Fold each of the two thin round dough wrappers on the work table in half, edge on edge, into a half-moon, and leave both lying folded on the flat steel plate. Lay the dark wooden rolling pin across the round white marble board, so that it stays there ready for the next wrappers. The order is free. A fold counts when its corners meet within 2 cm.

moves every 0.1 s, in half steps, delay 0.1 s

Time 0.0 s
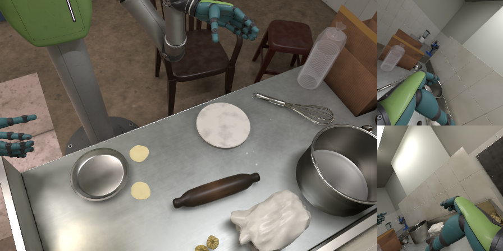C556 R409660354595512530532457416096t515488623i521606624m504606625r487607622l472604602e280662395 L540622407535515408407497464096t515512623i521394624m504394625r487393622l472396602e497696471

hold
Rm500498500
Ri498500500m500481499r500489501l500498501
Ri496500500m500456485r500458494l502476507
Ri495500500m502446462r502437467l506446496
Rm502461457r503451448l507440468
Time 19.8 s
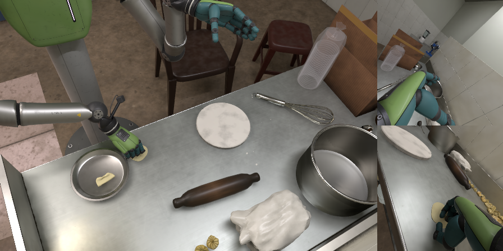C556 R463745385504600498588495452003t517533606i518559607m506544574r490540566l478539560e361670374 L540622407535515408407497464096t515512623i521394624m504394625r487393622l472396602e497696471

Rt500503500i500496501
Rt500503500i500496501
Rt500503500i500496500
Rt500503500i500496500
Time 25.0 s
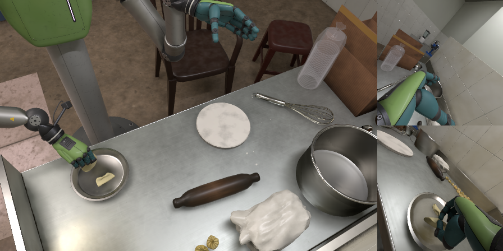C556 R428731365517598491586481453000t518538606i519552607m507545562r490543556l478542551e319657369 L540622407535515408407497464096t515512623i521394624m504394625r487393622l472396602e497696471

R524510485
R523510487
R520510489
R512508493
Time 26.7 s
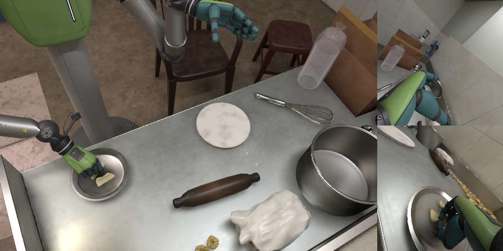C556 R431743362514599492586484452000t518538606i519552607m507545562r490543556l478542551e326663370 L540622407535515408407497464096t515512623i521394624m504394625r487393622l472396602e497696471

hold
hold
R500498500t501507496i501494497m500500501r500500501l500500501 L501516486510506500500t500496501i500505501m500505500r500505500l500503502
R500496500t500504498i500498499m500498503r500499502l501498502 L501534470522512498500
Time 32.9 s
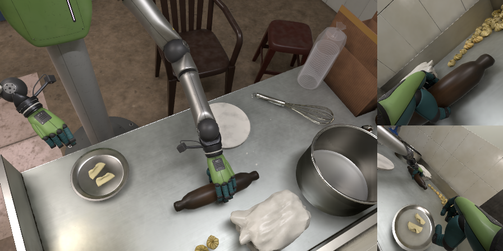C556 R418703368528593478574464443013t517527606i517567607m506543574r490540566l478539560e303653374 L540737342511595470468533589053t517488624i520420625m503420625r487420622l472420609e501686458

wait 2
Lt500455486l501505501
L500496500
L500494500
Lt499455486l501502500
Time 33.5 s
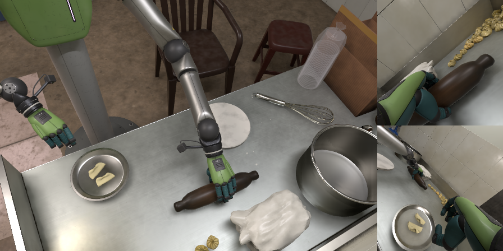C556 R418703368528593478574464443013t517527606i517567607m506543574r490540566l478539560e303653374 L540737341511595469468533589053t517488624i520420625m503421625r487420621l472421609e501685458

hold
hold
L502480512500498500500
L503464523t498455486i500524495e521500535
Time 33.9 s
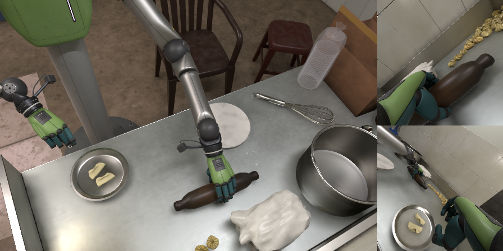C556 R418703368528593478574464443013t517527606i517567607m506543574r490540566l478539560e303653374 L540736341511595469468533589053t517488624i520420625m504421625r487420621l472421609e501685458

R498500501 L505452535500496500500e525498547
L506452545500496500500
L507460559500496500500
L510474575500496500500
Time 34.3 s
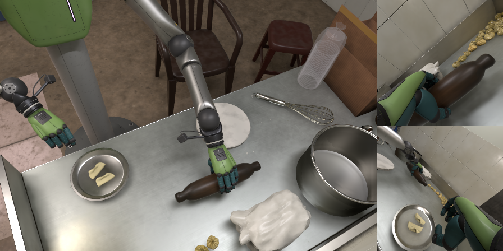C556 R418703368528593478574464443013t517527606i517567607m506543574r490540566l478539560e303653374 L540728348512594469465533588053t516488624i520420625m504421625r487420621l472420609e506686467

L510488585500496500500
L512494591500494500500t497455486
L511496589501494502500
L512496591501496502500
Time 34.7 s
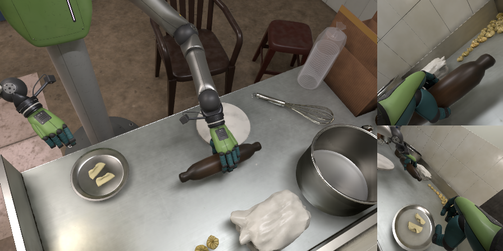C556 R418703368528593478574464443013t517527606i517567607m506543574r490540566l478539560e303653374 L543725366513594470462533586053t516488624i520420625m504421625r487420621l472420609e510687485

L512494591500496500500
L512494591502494499500
L511496589
L512496591501496502500
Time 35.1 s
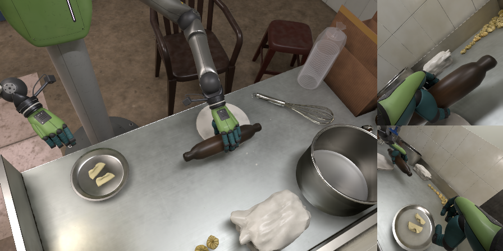C556 R418703368528593478574464443013t517527606i517567607m506543574r490540566l478539560e303653374 L545725385515594470459533585053t514489624i520421625m504421625r487420621l472420609e512683504

L513496588501494502500
L510500582500494500500
L508506566
L506514552
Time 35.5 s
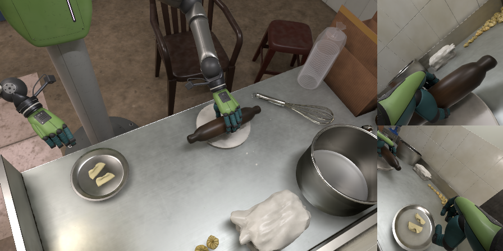C556 R418703368528593478574464443013t517527606i517567607m506543574r490540566l478539560e303653374 L548725404515594471455533583053t514489624i520421625m504421625r487420621l472420609e512676521

L505518537
L503520529
L503512516
L502502506
